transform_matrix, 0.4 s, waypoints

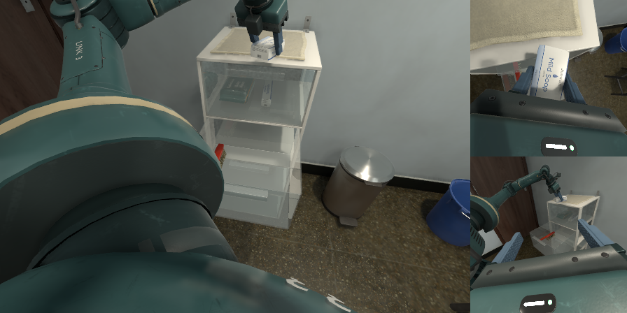R 412 -48 559, -2 100 -7, 99 3 13, 110. L 489 527 491, 46 18 -87, 36 -93 0, 56. Camera 75 68 679, 40 59 -70, 83 -56 0
right matrix: -0.129 0.991 -0.022 0.412 0.066 0.030 0.997 -0.048 0.989 0.127 -0.069 0.559; gripper: 0.110
left matrix: 0.810 0.361 0.461 0.489 0.314 -0.932 0.178 0.527 0.495 0.001 -0.869 0.491; gripper: 0.056

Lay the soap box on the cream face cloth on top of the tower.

right matrix: -0.128 0.991 -0.022 0.412 0.066 0.031 0.997 -0.048 0.990 0.127 -0.070 0.559
left matrix: 0.691 0.604 0.397 0.547 0.519 -0.797 0.309 0.631 0.503 -0.008 -0.864 0.489; gripper: 0.054
